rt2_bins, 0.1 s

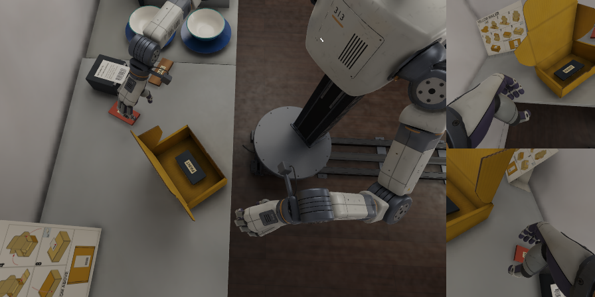R 648 -290 876, -1 1 -100, 96 27 -1, 68, tips 15 5 124, 21 88 125, 4 88 125, -13 89 121, -27 89 109. L 538 204 941, -4 -26 -97, -99 14 0, 40, tips 15 -20 125, 21 -74 125, 4 -74 126, -12 -75 122, -27 -77 109. Base. Camera 662 229 1728, -19 -26 -95, -83 55 1

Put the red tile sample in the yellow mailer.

0 140 114 124 128 128 138 75 128 128 128 128 128 128 128 128 128 128 128 128 128 128 128 128 128 128 128 128 128 151 128 128 128 128 128 128 128 128 128 128 128 128 128 128 128 128 128 128
